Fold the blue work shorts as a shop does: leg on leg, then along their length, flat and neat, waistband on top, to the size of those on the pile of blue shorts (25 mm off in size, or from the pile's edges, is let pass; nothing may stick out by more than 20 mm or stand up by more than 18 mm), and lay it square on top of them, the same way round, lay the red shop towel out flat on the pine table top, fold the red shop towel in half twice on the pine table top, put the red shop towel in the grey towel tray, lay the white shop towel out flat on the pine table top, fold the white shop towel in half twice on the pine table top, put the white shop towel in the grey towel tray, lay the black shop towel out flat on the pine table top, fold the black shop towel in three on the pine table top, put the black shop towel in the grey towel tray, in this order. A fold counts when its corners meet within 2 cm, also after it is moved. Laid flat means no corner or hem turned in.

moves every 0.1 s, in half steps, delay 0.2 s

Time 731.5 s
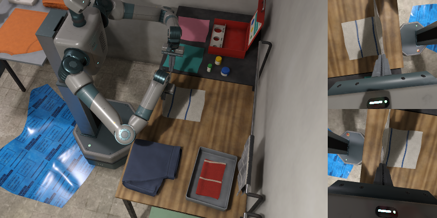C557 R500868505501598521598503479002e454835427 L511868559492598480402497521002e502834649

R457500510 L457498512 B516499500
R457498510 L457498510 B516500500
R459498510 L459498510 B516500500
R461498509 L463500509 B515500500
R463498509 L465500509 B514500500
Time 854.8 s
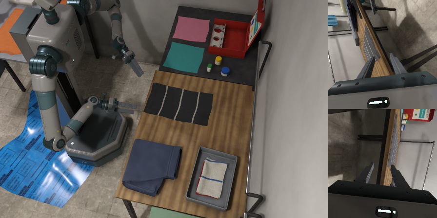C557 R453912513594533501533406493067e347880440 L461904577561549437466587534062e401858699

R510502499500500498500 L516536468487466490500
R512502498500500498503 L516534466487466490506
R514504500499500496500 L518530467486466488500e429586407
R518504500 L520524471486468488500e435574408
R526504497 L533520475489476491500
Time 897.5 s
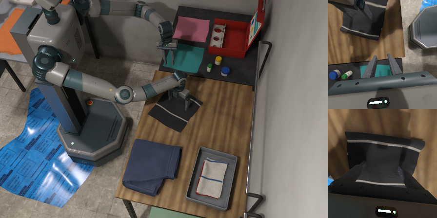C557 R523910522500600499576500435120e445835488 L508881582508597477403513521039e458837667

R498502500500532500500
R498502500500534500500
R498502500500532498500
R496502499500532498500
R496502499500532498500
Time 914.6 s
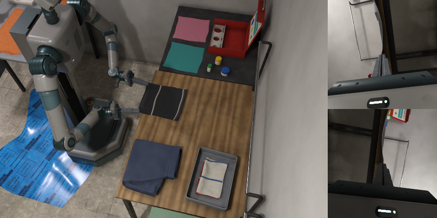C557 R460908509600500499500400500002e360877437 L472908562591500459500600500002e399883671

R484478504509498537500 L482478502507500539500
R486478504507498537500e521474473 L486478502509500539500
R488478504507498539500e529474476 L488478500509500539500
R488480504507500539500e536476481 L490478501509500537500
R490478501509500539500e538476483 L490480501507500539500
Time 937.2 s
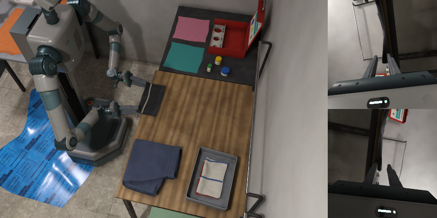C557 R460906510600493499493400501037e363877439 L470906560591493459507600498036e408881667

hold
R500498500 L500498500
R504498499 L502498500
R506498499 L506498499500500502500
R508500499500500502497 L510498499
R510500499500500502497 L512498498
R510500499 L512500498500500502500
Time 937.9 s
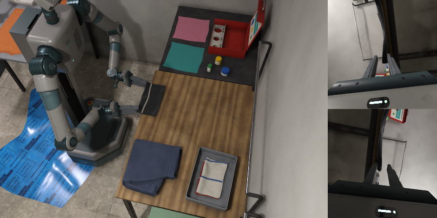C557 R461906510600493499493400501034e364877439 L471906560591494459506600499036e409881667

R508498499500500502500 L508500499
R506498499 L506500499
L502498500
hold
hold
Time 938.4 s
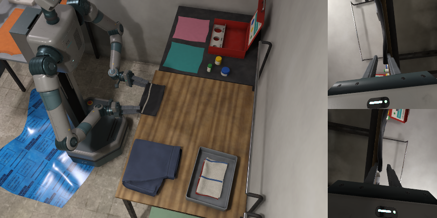C557 R463906510600495499495400501034e365877439 L473906560591495459505600499036e410881667

R498500500500500500495 L498500500500500502492
R498502500500500502489 L498502500502500502487
R498504500 L498504500
R498504500501500504495 L498504500500500502494
R498506500 L498504500501500504500
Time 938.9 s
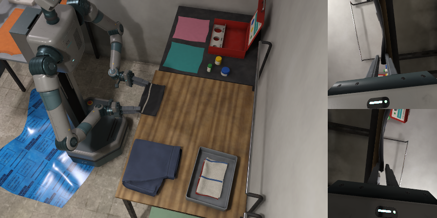C557 R463907510600495499495400501018e365877438 L473907560591496459504600500017e410881667

R498504500501500504494 L500504500501500504491
R498504500 L500504500501500504491
R498504500500500502494 L500506500500500502496
R498504500500500502494 L498504500500500502500
R498504500 L498504500500500502495
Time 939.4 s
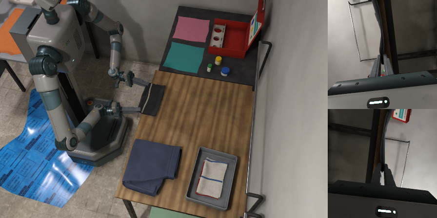C557 R463908510600498499498400501009e364877438 L473908560591498459502600500009e410881667

R498504500503500504500 L498504500501500504500
R498504500 L498504502
hold
hold
hold
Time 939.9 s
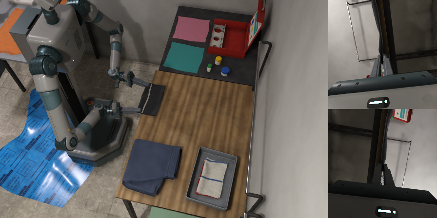C557 R462909510600500499500400500009e364877438 L473909560591500459500600500008e410881667

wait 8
R500500500497500494504 L498500500499500496510
R500500500497500490511 L498500500499500490511
R498500500496500482500 L496500501496500482500
R498500500495500478500 L496500501495500476500
R496500501495500474500 L496500501495500474500
R496500503494500473500 L496500499494500473500
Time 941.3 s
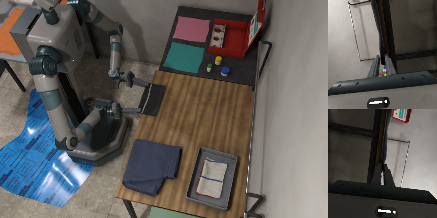C557 R463909510600493499493400501015e364878440 L473909560591494459506600499019e409882666

R496502503494500473500 L496502501494500473500
R496502503494500473500 L496502501494500473500e508512469
R496502501494500473500 L496502501494500473500
R496502501495500474500e522514531 L498502500495500474500
R498502500495500478500 L498502500495500478500
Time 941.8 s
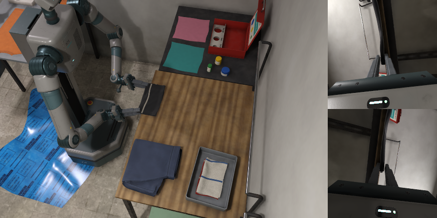C557 R462910510597474500474403505020e366882446 L473910560588475460525597495019e409885660

R500500500496500482500 L498500500496500482500
R500500500
hold
hold
hold
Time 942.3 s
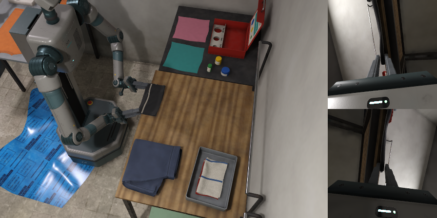C557 R462910510592461501461408508019e369884450 L472910560584462461538592492019e410886655

hold
hold
L500500502
hold
hold
L500500502
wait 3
R502498500500500500496 L500498500500500500495
hold
hold
R500498500
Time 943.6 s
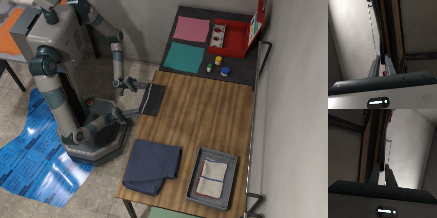C557 R462910510592461501461408508015e369884451 L473911560584462461538592492014e410886655

R500498500500500502494 L498498500500500500494
hold
hold
hold
hold
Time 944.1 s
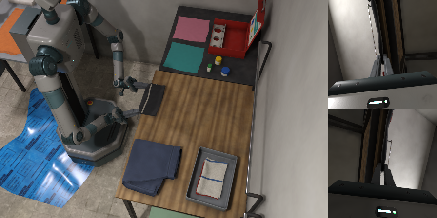C557 R462910510592462501462408508011e369884450 L473910560584462461538592492010e410886655

R498498500500500498495 L498498500500500500496
R498498500500500498495
L498498500500500500495
L498498502500500500495
hold
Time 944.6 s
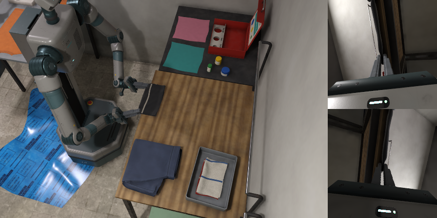C557 R462910510592461501461408508009e369884450 L473910560584462461538592492003e410886655

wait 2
R496500503499500496510 L498500500500500498490
R495500505499500492509
R495502507496500484500
R495500509495500476500 L500498500
R495500509494500471500
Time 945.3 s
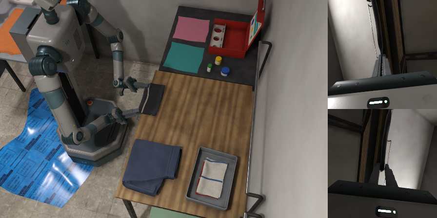C557 R461911510591459501459409509018e369885452 L473911560583462460539592492003e410886655

R495502509494500471500
R495502509495500474500
R495502509495500480500
hold
R496498503499500494500
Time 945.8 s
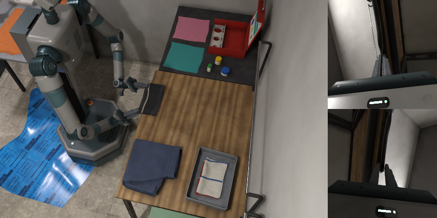C557 R461911512582442503443419512018e374888462 L473911560583462461539592492003e410886655

hold
R498498500
hold
hold
R498498500500500500496
R500498500
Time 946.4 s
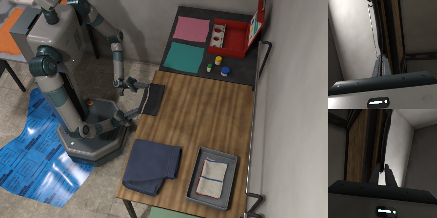C557 R460911512579439504439421513018e374889464 L473911560583462461539592492003e410886655

hold
hold
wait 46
R498500500500500500494
R500500500
hold
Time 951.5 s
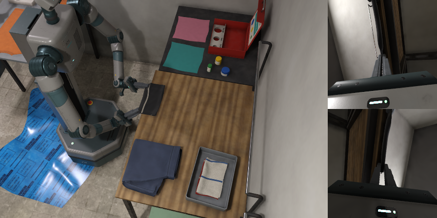C557 R461911512579439504439421513013e374889464 L473911560583462461539592492003e410886655

hold
hold
R498498500500500500497
R500498500
hold
hold
R500498500
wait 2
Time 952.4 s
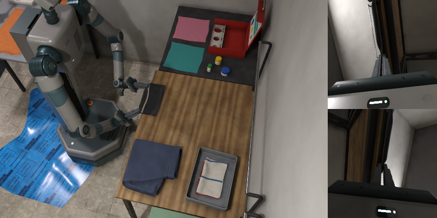C557 R461911512580440504440421513008e375889464 L473911560583462461539592492003e410886655

R499498504501500504511
R498496512501500508512
R501496524502500516500
R506496533505500520500
R511496541505500524500
R512494545505500524500
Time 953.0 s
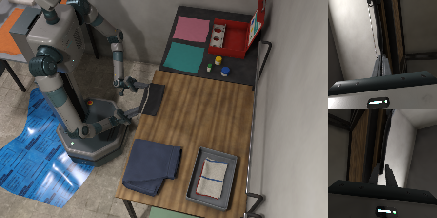C557 R462911515584445503445417512020e373888462 L473911560583462461539592492003e410886655

R512494547505500520500
R513496549504500518500
R513498551504498514500
R511498549501498510500
R508498541501500508500
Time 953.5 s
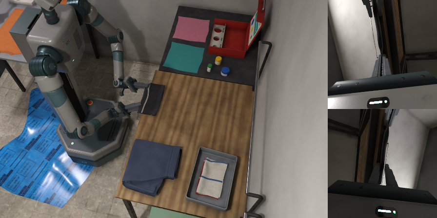C557 R465911525591458501458410509020e372889463 L473911560583462461539592492003e410886655

R506498531501500506500e510504517
R502498518
R501498508
hold
hold
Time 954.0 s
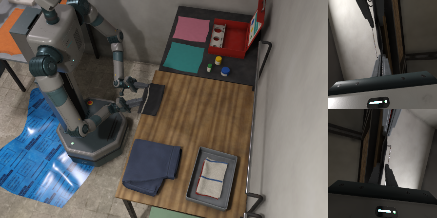C557 R466911531592462501462408508020e373890466 L473911560583462461539592492003e410886655

hold
R498498500500500500497
hold
R500498500500500500496
hold
R500498500500500500496
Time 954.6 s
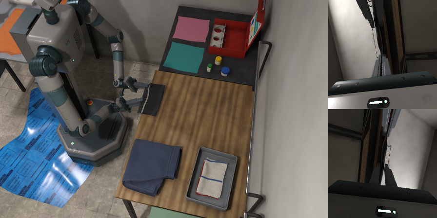C557 R466910531592462501462408508013e373890466 L473911560583462461539592492003e410886655

R500498500
hold
hold
R500498500500500498497
hold
R500498500500500500505
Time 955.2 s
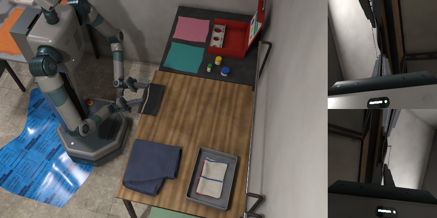C557 R466910531592462501462408508004e373890466 L473911560583462461539592492003e410886655

R498498498500500500500
R498498498
R498500498500500500497
hold
R498500500500500500505
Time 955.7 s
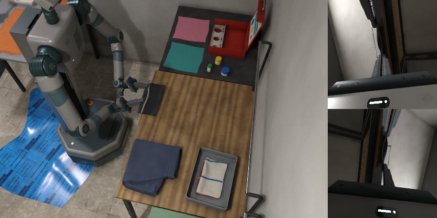C557 R467910531592461501462408508003e373890466 L473911560583462461539592492003e410886655

R498498500
hold
R498498500500500500497
hold
R498498500500500500505
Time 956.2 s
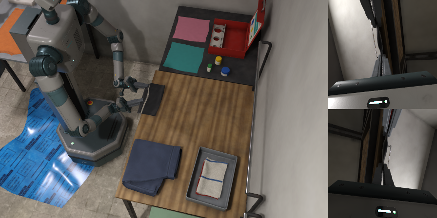C557 R467910531592462501462408508003e373890466 L473911560583462461539592492003e410886655

hold
hold
R498498498500500500497
R497498494
R497498490500500500505
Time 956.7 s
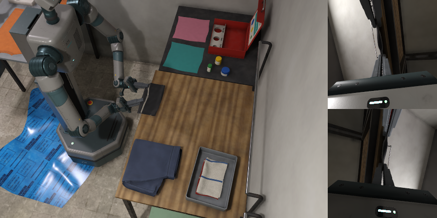C557 R466910531592462501462408508003e373890466 L473911560583462461539592492003e410886655

R496498486
R496498484
R496498484500500498497
R496498488
R497498490500500500505
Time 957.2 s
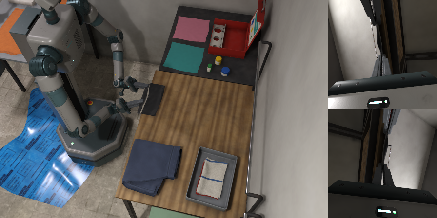C557 R466910528592462501462408508003e373889464 L473911560583462460539592492003e410886655

hold
R497498496500500500497
hold
R498498500500500500505
hold
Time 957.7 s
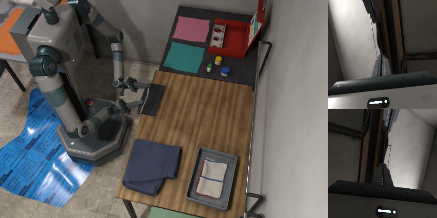C557 R466910527592461501462408508003e372889463 L473911560583462460539592492003e410886655

hold
R498500500500500500497
hold
R498500500500500498505
R498498500
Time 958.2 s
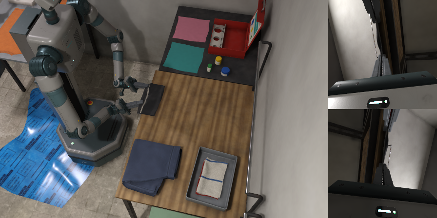C557 R466911527592462501462408508003e372889463 L473911560583462461539592492003e410886655

hold
R498498500500500500497
hold
R498498498500500500505
R497498494500500500505
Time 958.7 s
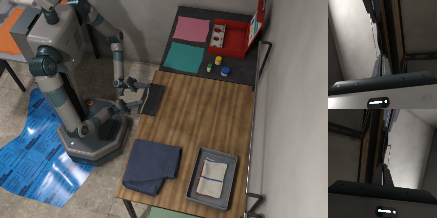C557 R466910527592461501461408508003e372889464 L473911560583462461539592492003e410886655

R496498488
R496498484500500500497
R496498482
R494498483500500500505
R493498479
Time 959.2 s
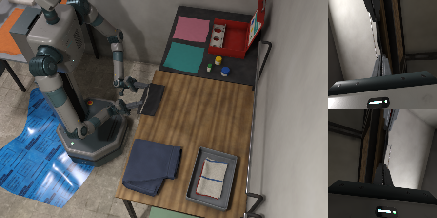C557 R465910526592461501461408508003e372889462 L472911560583462460538592492003e410886655

R493498481500500500497
R496498482
R496500482500500500505
R495500480
R493500479
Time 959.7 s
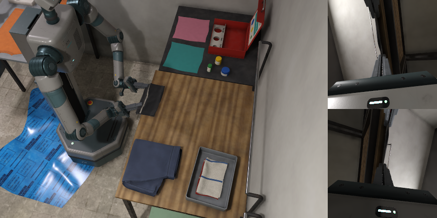C557 R465910522592462502462408508006e371888459 L472911560583462460538592492003e410886655

R494498485500500500497
R496498488
R497498494
R497498496500502500505
R498498498
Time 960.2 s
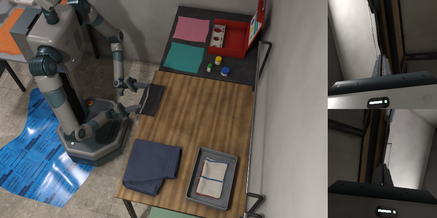C557 R464910519592462502462408508003e370887457 L473911560583462460539592492003e410886655

hold
R498498500500500498497
hold
R498498500500500500505
hold
